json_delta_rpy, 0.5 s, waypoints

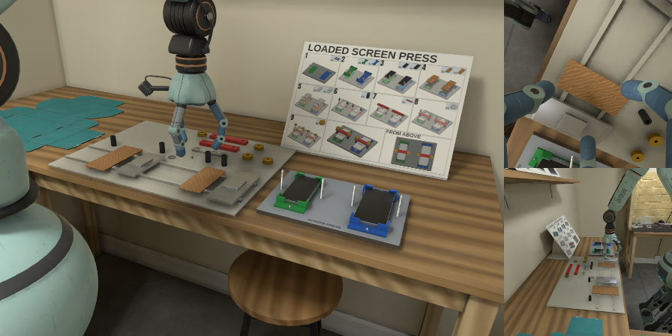R 382 -58 106, -2 0 -100, 100 1 -2, 74, tips 0 -45 146, 39 22 147, -39 23 147. Base. Camera -289 -496 424, 83 37 -42, 42 -91 3

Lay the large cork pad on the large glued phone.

{"arm": {"position": {"x": -20.9, "y": 189.3, "z": -27.9}, "rotation": {"roll": 0.2, "pitch": -1.0, "yaw": 0.0}, "thumb": {"thumb_x": 0.0, "thumb_y": -0.3, "thumb_z": 0.0}, "index": {"index_x": -0.2, "index_y": -0.1, "index_z": -0.8}, "middle": {"middle_x": 0.3, "middle_y": -0.1, "middle_z": -0.8}}}
